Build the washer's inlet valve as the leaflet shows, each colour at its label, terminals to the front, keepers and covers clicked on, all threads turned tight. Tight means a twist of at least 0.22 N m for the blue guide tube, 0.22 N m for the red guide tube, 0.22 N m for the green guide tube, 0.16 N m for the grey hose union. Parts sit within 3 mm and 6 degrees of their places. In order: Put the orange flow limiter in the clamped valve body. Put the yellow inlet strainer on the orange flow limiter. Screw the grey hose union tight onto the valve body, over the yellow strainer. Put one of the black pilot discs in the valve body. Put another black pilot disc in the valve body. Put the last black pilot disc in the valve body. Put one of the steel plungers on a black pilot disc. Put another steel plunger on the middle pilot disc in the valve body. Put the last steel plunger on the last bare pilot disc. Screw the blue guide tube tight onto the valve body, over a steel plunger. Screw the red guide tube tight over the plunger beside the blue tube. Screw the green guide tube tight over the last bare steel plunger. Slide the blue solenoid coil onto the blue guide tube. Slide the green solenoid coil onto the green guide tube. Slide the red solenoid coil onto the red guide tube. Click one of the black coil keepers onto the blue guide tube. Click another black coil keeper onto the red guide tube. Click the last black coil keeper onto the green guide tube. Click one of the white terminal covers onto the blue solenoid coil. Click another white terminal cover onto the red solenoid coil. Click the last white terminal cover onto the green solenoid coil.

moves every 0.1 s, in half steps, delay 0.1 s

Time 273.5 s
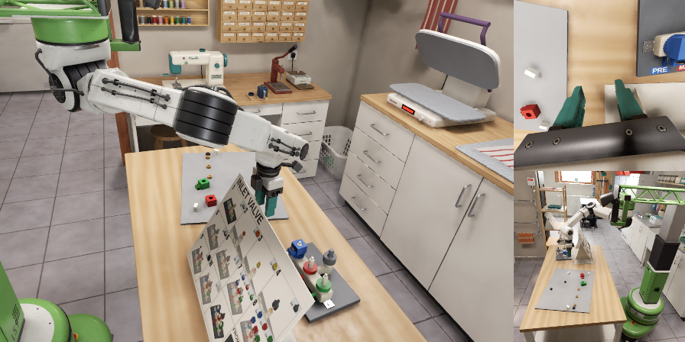C532 R517664460500600499549499413048e485564395

R429506580501496502500
R430508578500496500500
R430508578500496500500
R430506578
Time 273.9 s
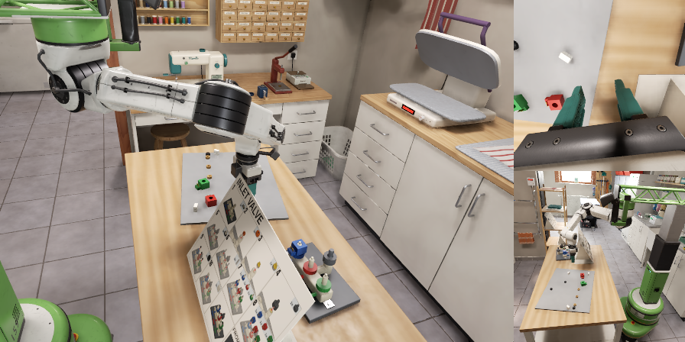C532 R502666478500600500552500415048e491564406

R430506578500496500500
R429506580
R429506580500496500500
R430506578500496500500
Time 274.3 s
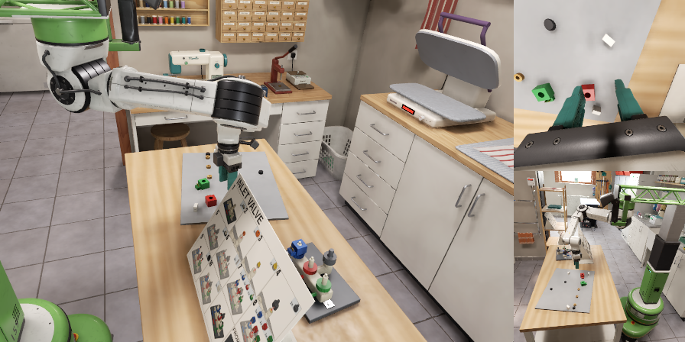C532 R487667495500600500554500416048e497567422

R430508578501496502500
R431512576501496502500
R437520570500496500500
R444526564
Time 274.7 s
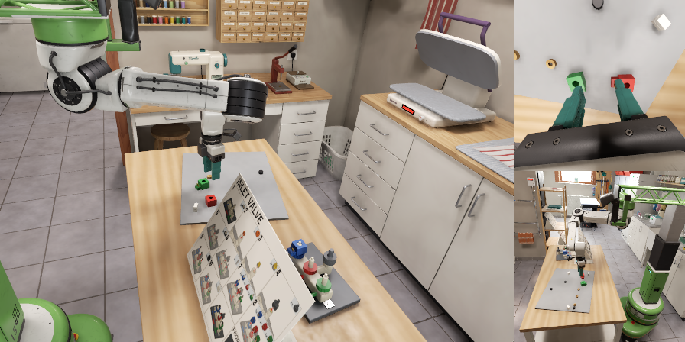C532 R472670512500600500557500418048e500573441

R463528543500498500500
R482526518
R494516505
hold
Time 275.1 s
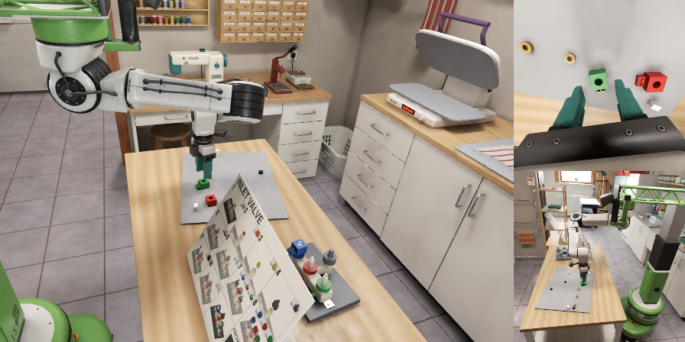C532 R465676519500600500558500418048e500579454

hold
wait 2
R500512500
R500524500500502500500
R499536498
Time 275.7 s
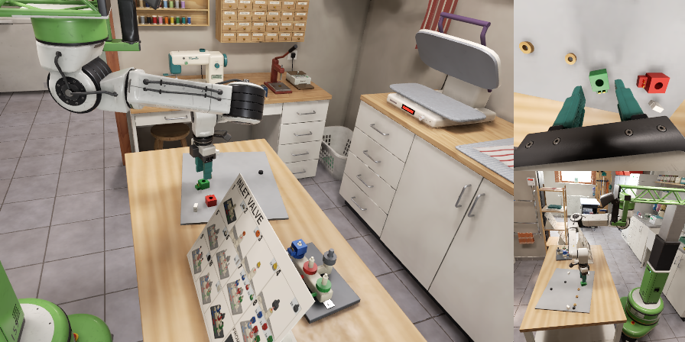C532 R465677519500600500558500418048e500580455

R499544498500502500500
R498538501
R498528501
R500514500
